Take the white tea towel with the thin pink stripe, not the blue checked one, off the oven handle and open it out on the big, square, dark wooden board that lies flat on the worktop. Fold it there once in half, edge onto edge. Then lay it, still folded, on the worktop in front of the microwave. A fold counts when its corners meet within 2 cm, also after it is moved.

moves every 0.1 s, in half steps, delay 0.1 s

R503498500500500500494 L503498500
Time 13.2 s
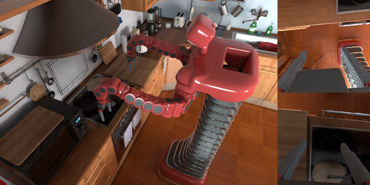C545 R479764592500600500458500409080e528698586 L438758450500600500542500591080e486695437

R497516495485494509500 L507496469500494500500
R485542483462486521488 L514494422499484502500
R477564474443478536500 L524492375499474502500
R475574467432474546494e557608595 L533492351500468503500
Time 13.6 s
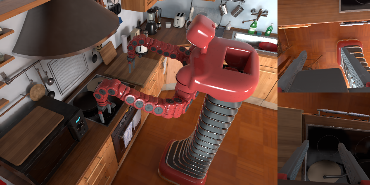C545 R477768590495599490462489408068e529702589 L439757443500600500538500593080e486696434

R481576464430474554500e573608595 L540492342502466501500
R487572462431476560494e581606584 L546492342502466501500
R497566456432480566500e587630570 L542494369500472500500
R503564451435484571494e591650553 L529496416
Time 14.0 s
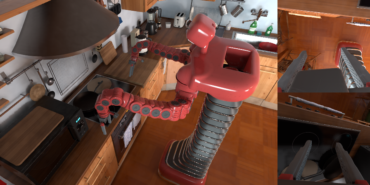C545 R474780584474585453484449416056e539719602 L444757419499600501521500598080e493695419

R514562447437488575500e596656537
R525560443441492579494e599662518 L506498489
R542558436446498580500e605666497
R555554426449504582494e606666480
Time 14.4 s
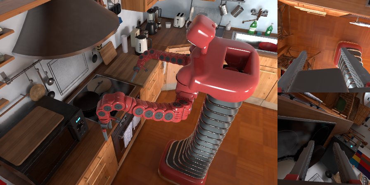C545 R476791576453550428515423437044e553742610 L446756412499600500515500599080e496695413

R572550417453512583500e612662467
R588548407458518584494e617662451
R605546399463526581500
R617540394468532577500
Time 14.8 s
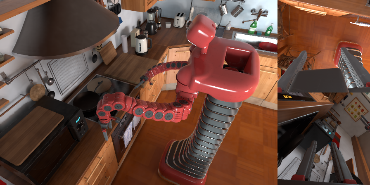C545 R487800563436506424546423455032e570767606 L447756412499600500515500599080e496695413

R598522407475528562500
R564506436486518540500
R532498467
L502498501
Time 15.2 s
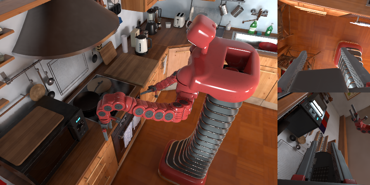C545 R501805550428475435562435456032e588789595 L447756412499600500515500599080e496695413

hold
R504498498
hold
hold
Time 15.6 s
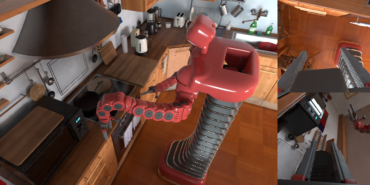C545 R502805550428474435563436456032e589790594 L447756412499600500515500599080e496695413

R503498500
hold
R504496501
hold
hold
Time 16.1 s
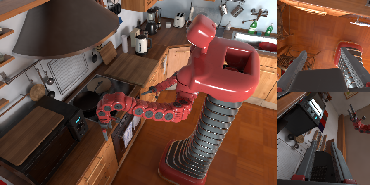C545 R502805549428474435563436456032e589790594 L447757412499600500515500599080e496695413

hold
hold
R502502501 L503500503
R502510501e497512500 L503508503e500504503
R503520500e497524500 L503520503e500516503
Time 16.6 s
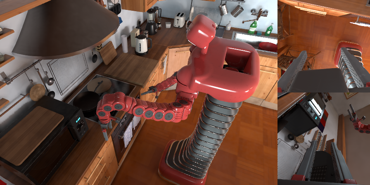C545 R502805550428474435563436456032e589790594 L447757412499600500515500599080e496695413

R503532500e499536502 L503532500e499530502
R503544500e499548502 L503544500e499546502
R502556501e498560499 L503556500e499558502
R502566501e497568497 L502566501e499566502
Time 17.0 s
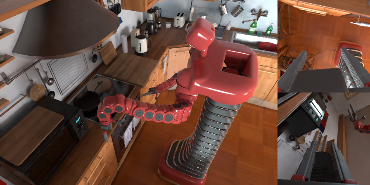C545 R502810549428474435563436456032e589795594 L447762412499600500515500599080e496699413

R503572500e497574495 L503572500e499570502
R503570500e498570496 L503568500e499568502
R503568500e498570496 L504564501e499566502
R503562500e498566499 L504560501e499562502
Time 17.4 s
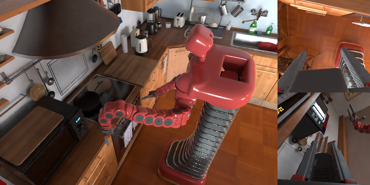C545 R502821549429474435563436456032e589805594 L447774412499600500515500599080e496710413

R503560503e498564499 L504560501e499562502
R502556501e498560499 L503556500e499558502
R502558501e498560499 L503556500e499558502
R503558500e498562499 L503556500e499558502
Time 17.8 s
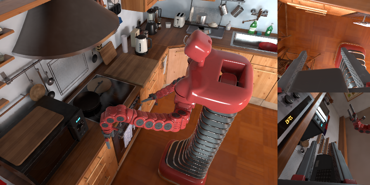C545 R502831550429474435563436456032e589815593 L447783412499600500515500599080e496720413

R503558500e499560502 L502556501e497558503
R503558500e499560502 L502556501e497560503
R503558500e499560502 L502556501e497560503
R503558500e498562499 L503558500e499562502
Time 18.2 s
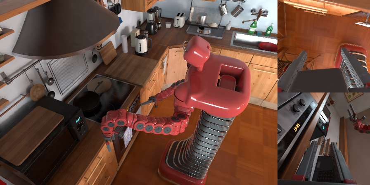C545 R502840549428474435563436456032e589825594 L447792412499600500515500599080e496729413

R502558501e498562499 L503558500e499560502
R502560501e498562499 L503560500e499562502
R502560501e498564499 L503560500e499562502
R503560500e498562499 L504558501e499562502
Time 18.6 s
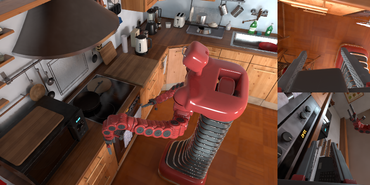C545 R502850550428474435563436456032e589834594 L447802412499600500515500599080e496738413

R503554500e500558500 L504554501e499558502
R503556500e498558499 L503554500e499558502
R502552501e497556500 L503552500e499554502
R502552501e497556500 L502550501e497554503
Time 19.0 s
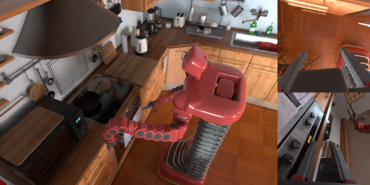C545 R502859549428474435563436456032e589843594 L447811412499600500515500599080e496748413

R502546501e500550503 L502546501e497550503
R503538500e501544506 L502536501e497544503
R503526500 L503526500
hold
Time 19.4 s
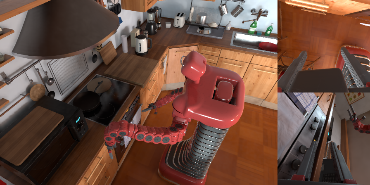C545 R502866550428474435563436456032e589851594 L447818412499600500515500599080e496756413

hold
hold
hold
hold
hold
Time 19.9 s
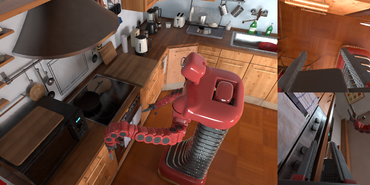C545 R502868549428474435563436456032e589853594 L447820412499600500515500599080e496758413

R502502501 L502500501
R502508501e498512499 L502508501e499510502
R502518501e498524499 L502518501e499522502
R502530501e500536500 L503530500e499534502
R502542501e500546500 L503542500e499546502
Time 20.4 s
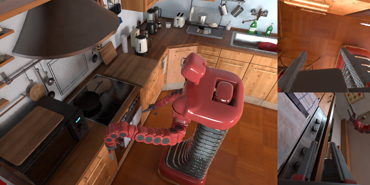C545 R502870550429474435563436456032e589854594 L447822412499600500515500599080e496759413

R502554501e498556499 L503554500e499554502
R501564498e497566495 L502564501e499562502
R501566498e497568495 L502566501e499564502
R501562498e497566497 L503562500e499562502
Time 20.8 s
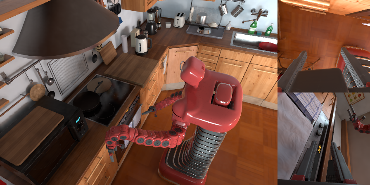C545 R502878550429474435563436456032e589862594 L447830412499600500515500599080e496767413

R502562501e498564499 L503560500e499562502
R502560501e498562499 L503558500e499560502
R502556501e500560500 L503554500e499558502
R503560500e498562499 L503558500e499560502
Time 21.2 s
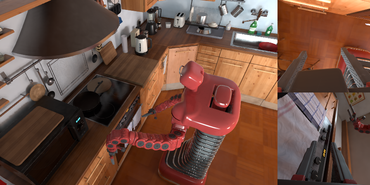C545 R502888550428474435563436456032e589872594 L447840412499600500515500599080e496776413

R503558500e498560499 L503556500e499558502
R503556500e498558499 L502554501e499558502
R502552501e498556499 L502552501e499554502
R501552498e498554499 L502550501e499554502
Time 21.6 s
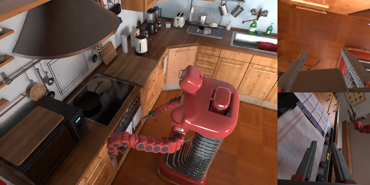C545 R502897550428474435563436456032e589881593 L447849412499600500515500599080e496786413

R502550501e498554499 L503550500e499552502
R501548498e499550502 L503546500e499550502
R502550501e499554502 L503548500e499552502
R503552500e499556502 L502552501e499554502
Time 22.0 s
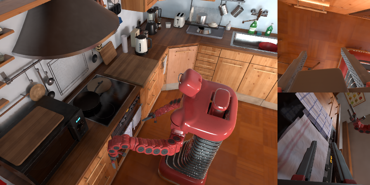C545 R502905550428474435563436456032e589890593 L447857412499600500515500599080e496794413

R502552501e500556500 L502552501e499554502
R500552500e500556500 L502552501e499554502
R500558500e498562499 L503556500e499560502
R502558501e498562499 L503558500e499562502
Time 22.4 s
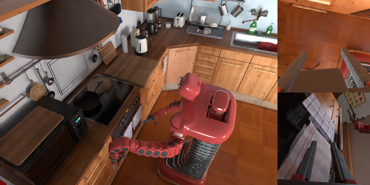C545 R502914550428474435563436456032e589898594 L447866412499600500515500599080e496802413

R502558501e498560499 L503556500e499560502
R503554500e500558500 L502554501e499556502
R501554498e500558500 L503554500e499556502
R501552498e500556503 L502552501e499556502
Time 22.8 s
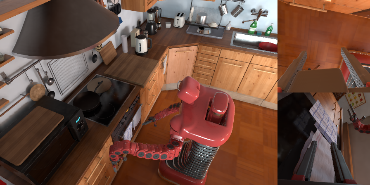C545 R502923550428474435563436456032e589907593 L447875412499600500515500599080e496811413

R502544501e501550506 L502544501e499552502
R502534501e501538506 L502532501e499540502
R502520501 L502520501
hold
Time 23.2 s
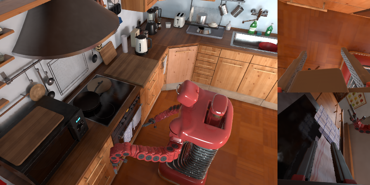C545 R502930550428474435563436456032e589915594 L447882412499600500515500599080e496820413

hold
hold
hold
hold
R481484498500494500500
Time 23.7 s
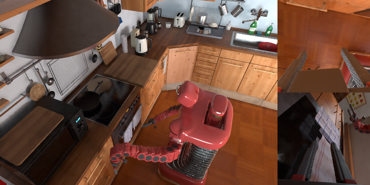C545 R502931549428474435563436456032e589916594 L447883412499600500515500599080e496821413

R461470497500488500500
R444458496499484502500
R438456494499484502500
R441456493499484502500
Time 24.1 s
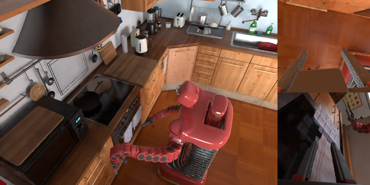C545 R496927549433474431566436460032e584915594 L447883412499600500515500599080e496821413

R449458493500486500500
R458464494500490500500
R467468494
R472472493497496500500
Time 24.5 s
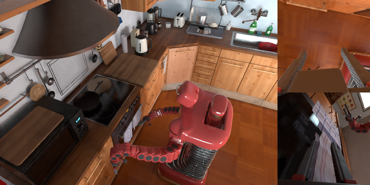C545 R488921548438474426569436465032e573914591 L447883412499600500515500599080e496821413

R477474494
R478474495500496500500
R479474494
R479474494500496500500
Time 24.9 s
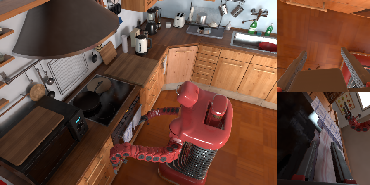C545 R484917547440474425569436467032e569913589 L447883412499600500515500599080e496821413

R479476494
R485482496
hold
hold
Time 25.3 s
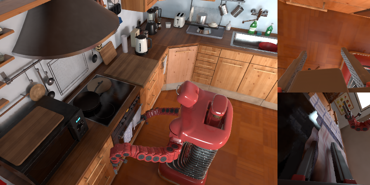C545 R481914546441474424570436468032e566912587 L447883412499600500515500599080e496821413

hold
R503498500500500500490
R503498500500500500490
R503498500500500500490
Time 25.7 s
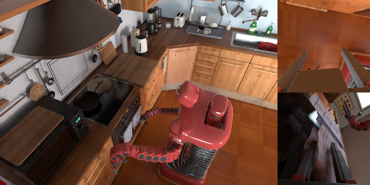C545 R481914546441474424569436468032e566911587 L447883412499600500515500599080e496821413

R502496501500500500490
R502496501500500500490
R502496501499500502490
R501498498499500502490
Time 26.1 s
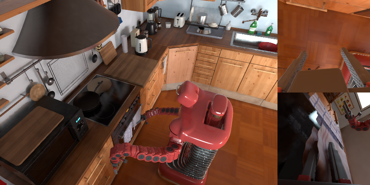C545 R481914546441474424569436468014e566911587 L447883412499600500515500599080e496821413

R501498498500498500494
R501498498500500500494
R502498501500500500495
hold
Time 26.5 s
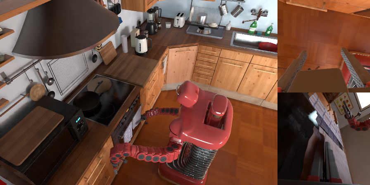C545 R481914546441474424570436468003e565912587 L447883412499600500515500599080e496821413

hold
hold
hold
hold
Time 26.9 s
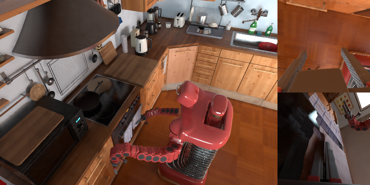C545 R481914546441473424570436468002e565912586 L447883412499600500515500599080e496821413

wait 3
Re498510480
Re493518464
Re489524450
Re486524447
Re484524453
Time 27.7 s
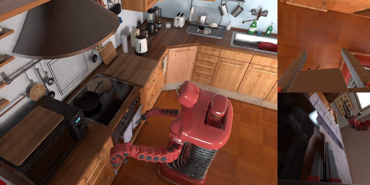C545 R481914547441474424570436468002e565914583 L447883412499600500515500599080e496821413

Re487520459
Re490520471
hold
hold
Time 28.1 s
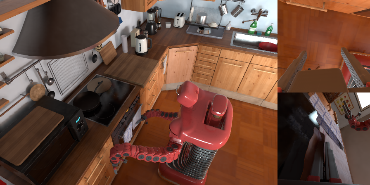C545 R481914547441474424570436468002e562917576 L447883412499600500515500599080e496821413

R503496500
Re502520494
Re502524494
Re502530494
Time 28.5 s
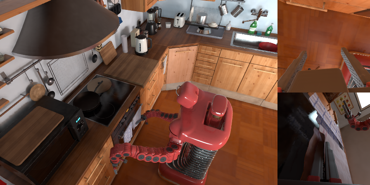C545 R481914546441473424570436468002e562918574 L447883412499600500515500599080e496822413

Re503534493
Re505538494
Re505542494
Re508546493
Re509550495
Re511554499
Re513556500
Re516558503
Re517562504
R507494498498502496500
R521488494493506484500e553580466
R536480488484512472500e582590440
R551466482479516462500
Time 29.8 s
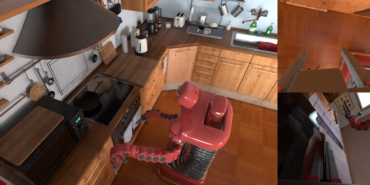C545 R481914546439474425568433469002e561919570 L447883412499600500515500599080e496822413

R569430478481518459500 L502498501
R584388457480514461500
R590374434476510463500
R574396431477504474500 L503496500
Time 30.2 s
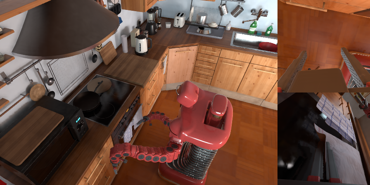C545 R485920550424482437546417468002e574930561 L447883412499600500515500599080e496821413

hold
hold
R507490495
R504494498498500499500
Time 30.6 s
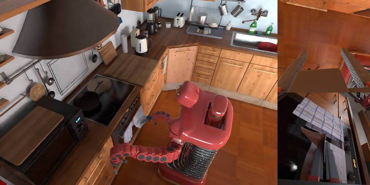C545 R494908542421486440535410475002e585930553 L447883412499600500515500599080e496821413

hold
hold
hold
hold
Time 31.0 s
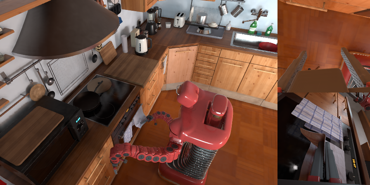C545 R494907541421486440535409476002e585930552 L447883412499600500515500599080e496821413

L503496500
hold
R502492501 L503492500
R502486501e502488504 L502484501e499488502
R502476501e502476504 L502474501e499476502
R502464501e500464503 L502464501e499464502
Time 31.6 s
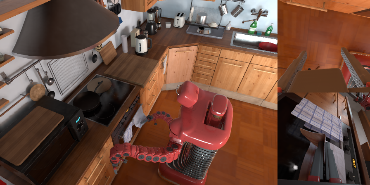C545 R494906542421486440535409476002e585930552 L447882412499600500515500599080e496821413

R502454501e500454500 L503454500e499454502
R502444501e499448502 L503444500e499446502
R502436501e499442502 L502434501e499440502
R502428501e497440503 L502428501e499436502
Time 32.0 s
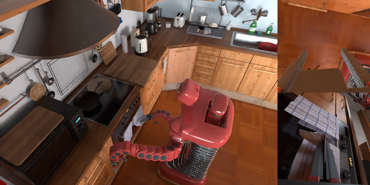C545 R494900542421486440535409476002e585924553 L447876412499600500515500599080e496814413

R502432501e499440502 L502430501e499438502
R503436500e499442502 L502436501e499440502
R503442500e500444500 L502440501e499444502
R502442501e500444500 L502440501e499444502
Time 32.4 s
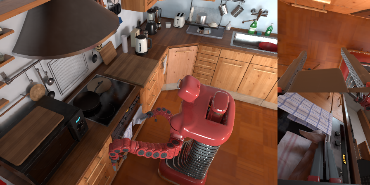C545 R494890542421486440535409476002e585914553 L447866412499600500515500599080e496805413

R500442500e500444500 L502442501e499444502
R502440501e497442500 L503440500e499444502
R503442500e500442500 L503442500e499444502
R502440501e500442500 L503438500e499442502
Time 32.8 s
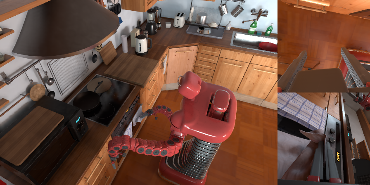C545 R494881542421486440535409476002e585906553 L447857412499600500515500599080e496796413

R502442501e499442502 L502440501e499442502
R502438501e499442502 L502438501e499440502
R502440501e499442502 L502438501e499442502
R503440500e500442500 L502440501e499444502
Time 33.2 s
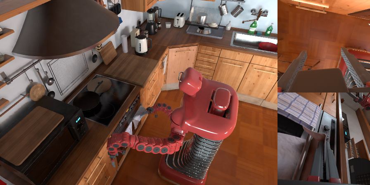C545 R494872542421486440535409476002e585897553 L447848412499600500515500599080e496787413

R503440500e500442500 L503438500e499442502
R503440500e500442500 L503440500e499442502
R502442501e499442502 L503440500e499442502
R502440501e499442502 L502440501e499442502
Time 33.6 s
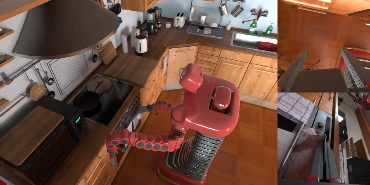C545 R494863542421486440535409476002e585888553 L447839412499600500515500599080e496778413

R502442501e500442500 L503442503e499444502
R502438501e499440502 L503438503e499440502
R503438500e500440500 L504436501e499440502
R503438500e499440502 L503436500e499440502
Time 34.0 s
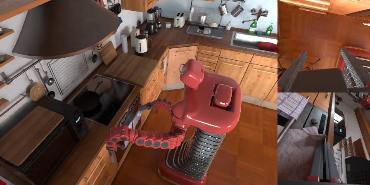C545 R494854542421486440535409476002e585879553 L447830412499600500515500599080e496769413

R503438500e498442499 L502438501e499440502
R502442501e497444500 L502442501e499444502
R502442501e499444502 L502442501e499444502
R502442501e499444502 L502442501e499444502
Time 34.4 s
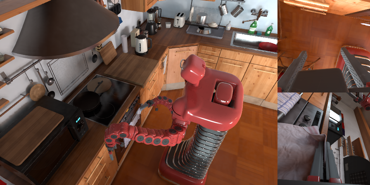C545 R494845541421486440535409476002e585870553 L447821412499600500515500599080e496760413

R502440501e499444502 L503440500e499444502
R502444501e499444502 L504442501e499446502
R502446501e500444500 L504444501e499446502
R503454500e501446498 L503452503e499450502
